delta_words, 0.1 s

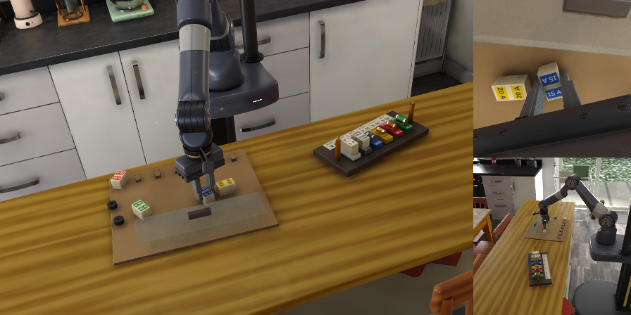R -153 790 958, -1 100 0, -81 -1 -59, 26. Base. Camera 823, -5 58 81, 100 9 0

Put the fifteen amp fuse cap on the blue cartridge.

R up 9 close 26 B500500500
